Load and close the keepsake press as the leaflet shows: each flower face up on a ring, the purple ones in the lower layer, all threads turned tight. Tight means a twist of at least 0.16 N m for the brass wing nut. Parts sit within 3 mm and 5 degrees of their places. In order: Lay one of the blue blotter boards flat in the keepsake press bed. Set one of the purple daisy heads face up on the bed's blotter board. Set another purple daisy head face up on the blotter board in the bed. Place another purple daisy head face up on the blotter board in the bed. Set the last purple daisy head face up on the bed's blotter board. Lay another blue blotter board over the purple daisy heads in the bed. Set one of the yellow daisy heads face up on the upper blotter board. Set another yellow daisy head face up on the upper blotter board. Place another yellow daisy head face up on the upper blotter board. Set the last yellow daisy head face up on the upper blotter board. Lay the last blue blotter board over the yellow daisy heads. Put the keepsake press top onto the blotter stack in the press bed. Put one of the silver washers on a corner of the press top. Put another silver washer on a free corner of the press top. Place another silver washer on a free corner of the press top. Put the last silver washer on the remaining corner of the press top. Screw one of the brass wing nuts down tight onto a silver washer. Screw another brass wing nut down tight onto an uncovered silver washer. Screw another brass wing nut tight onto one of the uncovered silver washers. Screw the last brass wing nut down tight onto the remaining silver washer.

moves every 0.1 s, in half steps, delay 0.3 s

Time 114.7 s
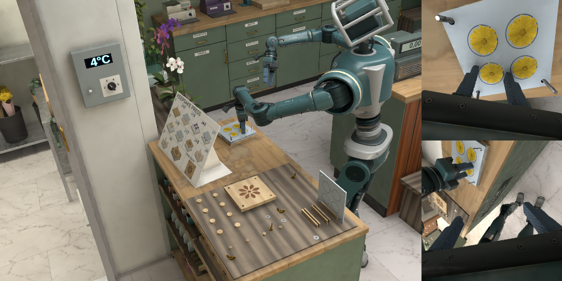C532 R556742753483582445531557576110e640691785 L518782711500600500492500600047e537720640

L552486428528502467497e494516381
L558490420530500462500e505514367
L559490418530496460497
L559488416530494460500
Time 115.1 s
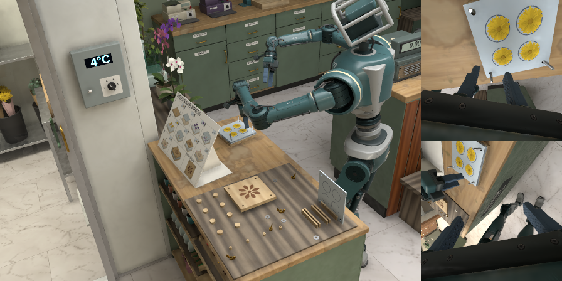C532 R556742753483582445531557576110e640691785 L524770704512599511492490599041e534717629

L558486412532494459497
L557484410529490458500
L554480407527486457500
L551478404527484457500
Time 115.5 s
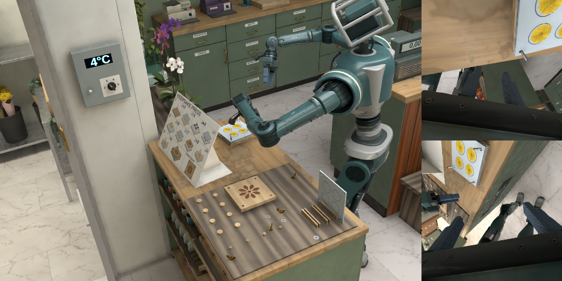C532 R556742753483582445531557576110e640692785 L537768685537587534483471594035e538720600

L548474400525480457500
L547470397522476456500
L544468393519472457500
L541468390513468459500
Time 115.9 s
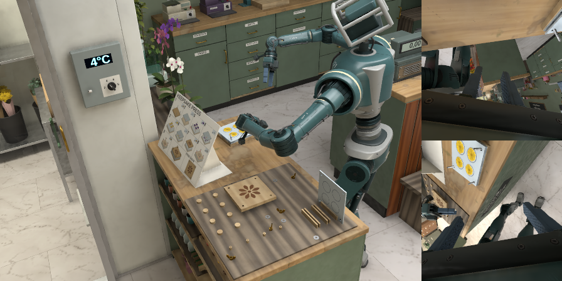C532 R556742753483582445531557576110e640692785 L549763664556562554463460584035e550714573

L538466389509464460500e550386471
L538466387504462463500
L538466387499462467500
L538468387493460469500
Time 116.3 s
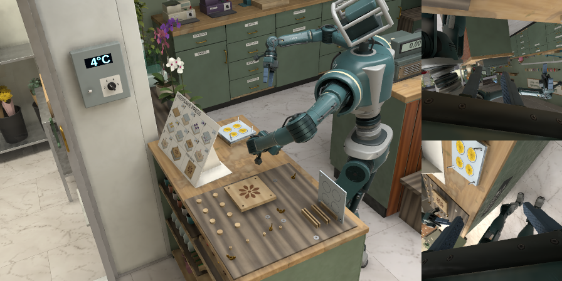C532 R556742753483582445531557576110e640692785 L559756641557536573434468568035e562690558

L538470387488460472500
L541472386483460476500
L544476387477460480500e542432517
L546480388472460483500
